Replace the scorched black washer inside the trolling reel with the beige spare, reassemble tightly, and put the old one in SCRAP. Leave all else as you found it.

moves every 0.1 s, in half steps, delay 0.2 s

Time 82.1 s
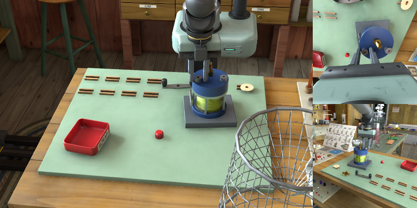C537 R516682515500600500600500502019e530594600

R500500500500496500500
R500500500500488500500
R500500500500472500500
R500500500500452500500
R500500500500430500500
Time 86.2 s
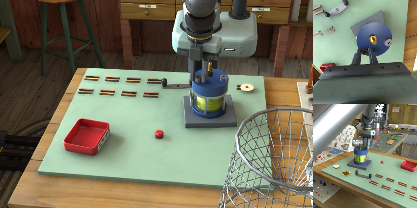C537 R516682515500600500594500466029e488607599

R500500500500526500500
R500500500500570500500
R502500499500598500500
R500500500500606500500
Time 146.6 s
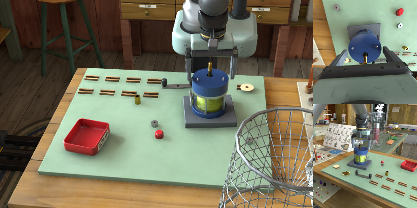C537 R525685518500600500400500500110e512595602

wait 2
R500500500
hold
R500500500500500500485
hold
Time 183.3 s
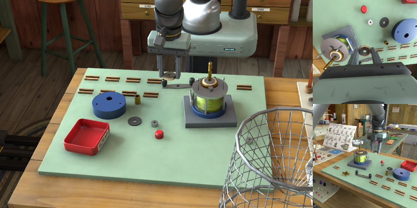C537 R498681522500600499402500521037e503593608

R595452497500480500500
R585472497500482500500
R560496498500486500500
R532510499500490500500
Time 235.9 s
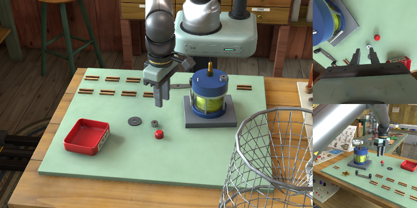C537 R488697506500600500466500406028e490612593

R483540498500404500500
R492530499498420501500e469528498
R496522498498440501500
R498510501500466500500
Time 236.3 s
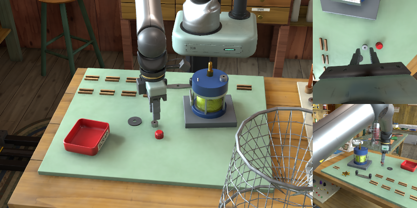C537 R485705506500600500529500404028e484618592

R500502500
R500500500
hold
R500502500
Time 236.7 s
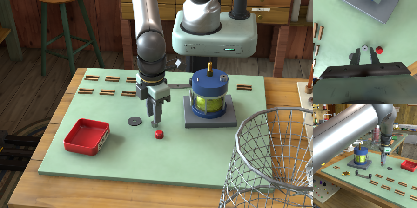C537 R484707506500600500549500413028e481621592

R500510500
R500518500
R500524500
R501524502
R501518502
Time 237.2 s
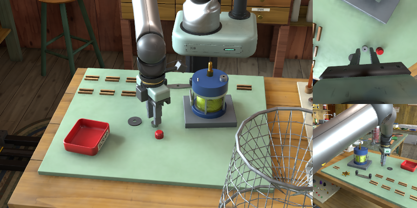C537 R484709506500600500549500413028e481622591

R500508500
R499504498
hold
R500500500
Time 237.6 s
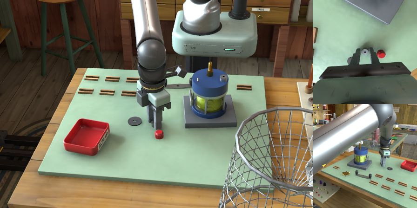C537 R484713506500600500549500413028e481623591

hold
R500500500500500500486
hold
hold
hold
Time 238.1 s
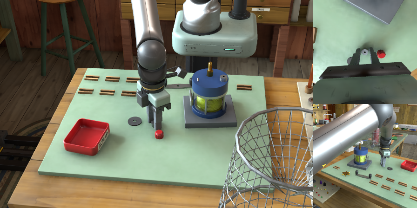C537 R484713506500600500549500413028e481623590

R500496500
R500484500500500500494
R503466500500498500500
R510450503500492500500
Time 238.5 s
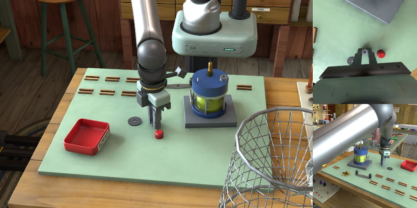C537 R484713506500600500549500413018e481623590

R519438506500484500500
R534430509500474500500
R545428514500466500500
R555430517500464500500
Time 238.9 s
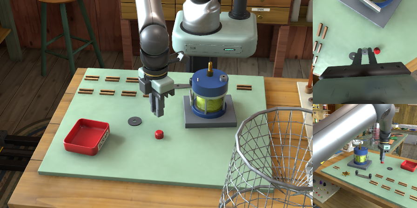C537 R487701506500600500556500417018e482619593

R560434518500466500500
R563438518502464499500
R564442520502464499500
R564452520500466500500
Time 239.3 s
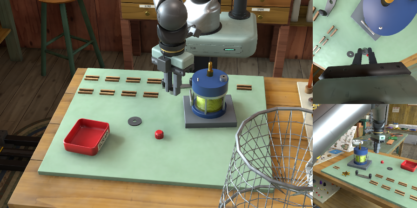C537 R502684511500600500579500438018e488608599

R563464518500466500500e512484509
R547486513500470500500
R526504508500478500500
R514508505
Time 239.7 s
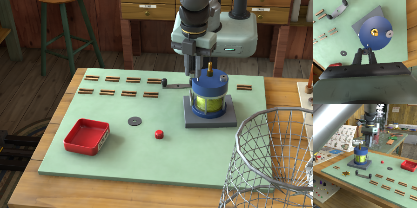C537 R514676514500600500591500458018e490605601

hold
hold
hold
R500504500500484500500
R500510500500470500500
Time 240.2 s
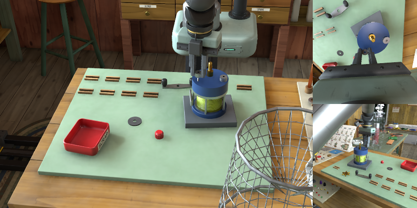C537 R516678515500600500593500464018e491604601

R500516500500480500500
R500516500500494500500
R500512500
R500508500
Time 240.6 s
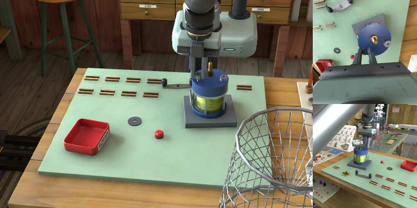C537 R516680515500600500597500477018e489606600

hold
hold
R500504500500544500490
R500504500500586500500
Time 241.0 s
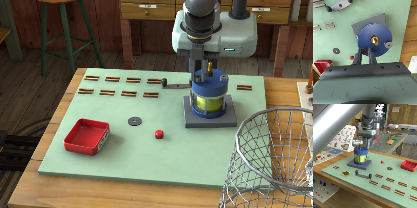C537 R516681515500600500597500478018e489606600

R500504500500602500500
R500504500500604500500
R500504500500606500500
R500504500500606500500e524488499
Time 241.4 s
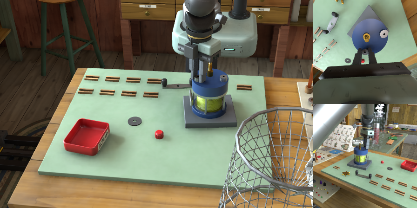C537 R516681515500600500567500426018e493603601

R500504500500604500500
R500502500500604500500
R500502500500604500500
R500502500499606498500
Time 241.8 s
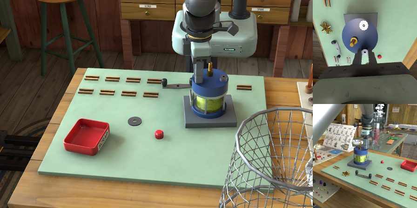C537 R516681515500600500495500400018e499600601

R500502500499604498500
R500502500500604500500
R500502500500604500500
R500502500500602500500
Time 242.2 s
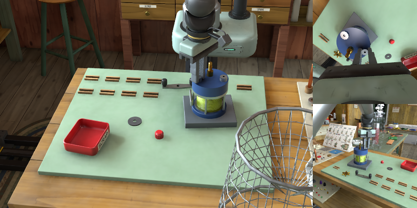C537 R516681515500600500425500434018e506597601

R500502500500602500500
R500502500500604500500e517496500
R500502500500604500500
R500502500500604500500
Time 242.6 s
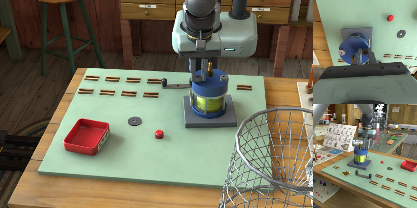C537 R516681515500600500400500506018e512595601

R500502500500602500500
R500502500500602500500
R500502500500602500500
R500502500500604500500
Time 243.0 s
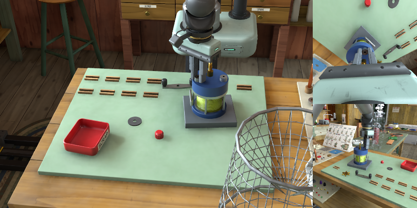C537 R516681515500600500441500581018e518594601

R500502500500604500500
R500502500500602500500
R500502500500602500500
R500502500498604501500
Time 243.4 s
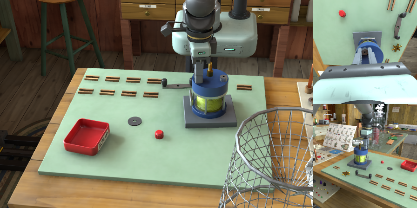C537 R516681515500600500507500600018e522594600

R500502500498602501500e514500499
R500500500498594501500
R500500500500560500500
hold
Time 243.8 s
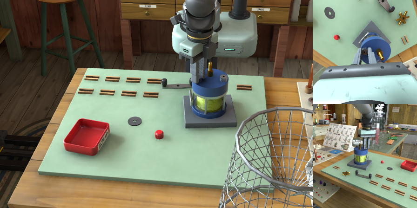C537 R516681515500600500580500560018e527594600

hold
R500500500498500501500
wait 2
R500500500500500500510
hold
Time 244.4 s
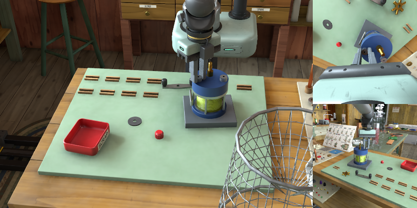C537 R516681515500600500585500552018e527594600

R500500500498500501500
hold
R500500500500492500500
R499500498500454500500
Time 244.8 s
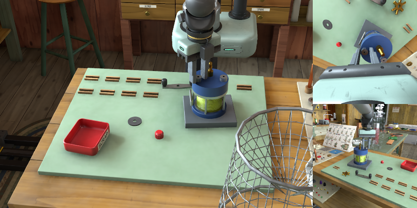C537 R516681515500600500585500552028e528594600

R500500500500412500500
R500500500500394500500
R500500500500392500500
R500500500500392500500
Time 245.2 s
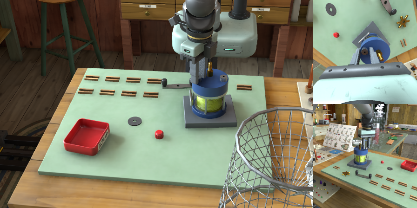C537 R516681515500600500554500584028e526594600

R500500500500390500500
R500502500500390500500
R500502500500392500500
R500500500500392500500
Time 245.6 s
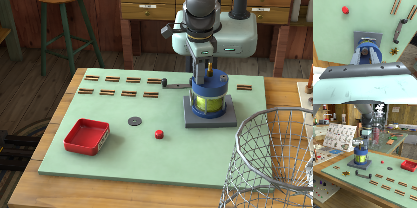C537 R516681515500600500474500596028e521594601

R500500500500390500500e468504501
R500500500500390500500
R498500501501392502500
R500500500501392502500
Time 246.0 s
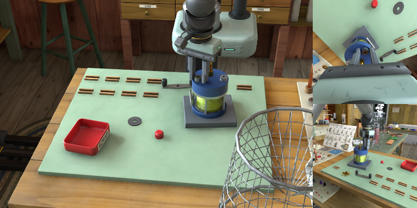C537 R516681515500600500411500545028e515595601

R500500500500392500500
R500500500500390500500
R500500500500390500500
R499500498500392500500e466512498
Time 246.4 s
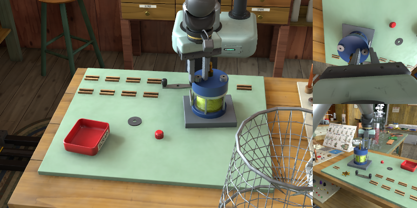C537 R516681515500600500406500465028e510596601

R500500500500392500500
R500500500500390500500
R500502500500390500500
R500500500500392500500
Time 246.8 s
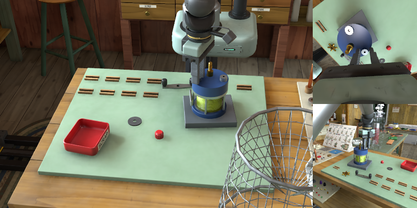C537 R516681515500600500473500404028e502599601

R500500500500392500500
R500500500500390500500
R500502500500390500500e465520496
R500500500500392500500
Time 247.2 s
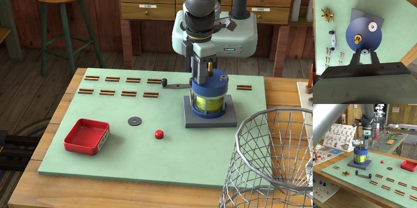C537 R516681515500600500544500410028e497601601

R498500501500400500500
R500500500500438500500
R500500500500478500500
hold
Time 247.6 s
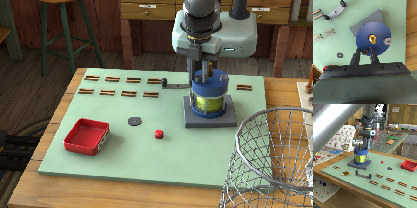C537 R516681515500600500595500468028e490605600

hold
R500500500500500500472
hold
hold
R500500500
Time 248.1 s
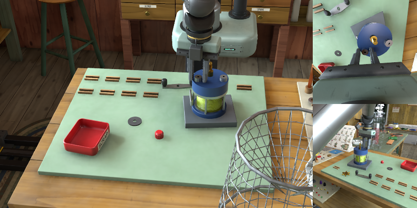C537 R516681515500600500595500470025e490606600

R500500500500508500500
R500500500500544500500
R500500500500582500500
R500500500500598500500
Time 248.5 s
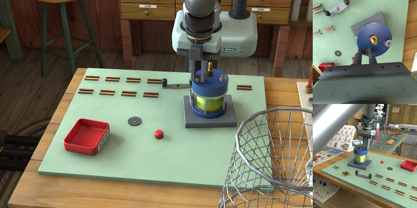C537 R516681515500600500595500467018e490605600

R500500500500600500500e525486504
R500500500500602500500
R500500500500602500500
R500500500500602500500
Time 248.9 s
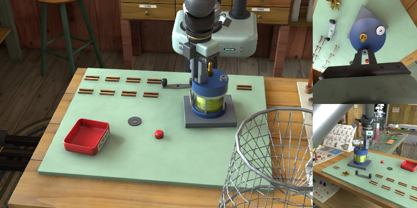C537 R516681515500600500553500415018e495602601

R500500500500602500500
R500500500500602500500
R500500500500602500500
R500500500500602500500e522492499
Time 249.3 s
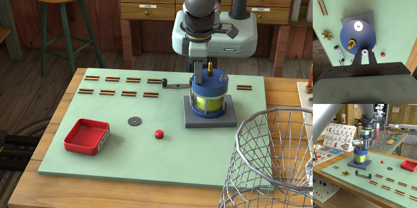C537 R516682515500600500468500405018e504598601

R500500500500600500500
R500500500500600500500
R500500500500602500500
R500500500500602500500
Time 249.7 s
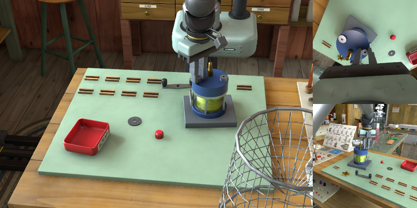C537 R516682515500600500416500446018e507596601

R500500500500602500500
R500500500500602500500
R500500500500602500500
R500500500500600500500
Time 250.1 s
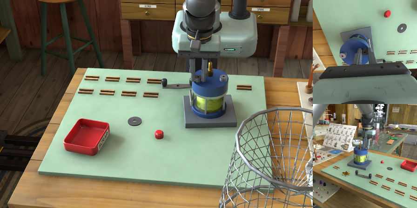C537 R516682515500600500402500521018e513595601

R500500500500600500500e514498499
R500500500500602500500
R500500500499602498500
R500500500499602498500
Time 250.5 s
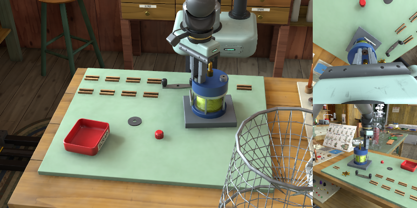C537 R516682515500600500445500583018e518594601

R500500500500602500500
R500500500500602500500
R500500500500602500500
R500500500500602500500
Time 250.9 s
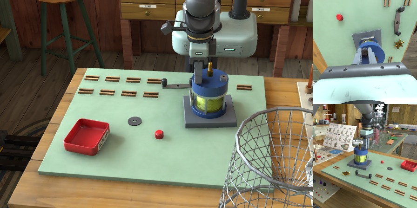C537 R516682515500600500519500598018e523594600

R500500500500594500500
R500500500500558500500
hold
hold
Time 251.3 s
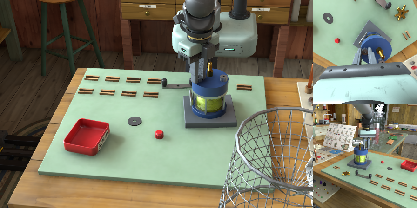C537 R516682515500600500581500558018e528594600

hold
R500500500500500500510
hold
hold
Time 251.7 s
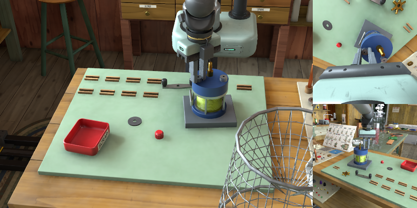C537 R516682515500600500586500551018e528594600

hold
R500500500500474500500
R500500500500430500500
R500500500500402500500
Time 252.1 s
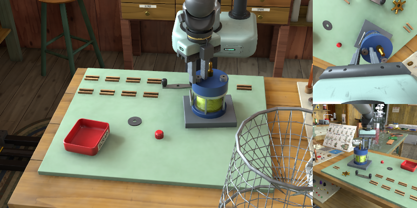C537 R516682515500600500585500553028e528594600

R500500500500392500500e471500504
R500500500500390500500
R500500500500390500500
R502500499500392500500
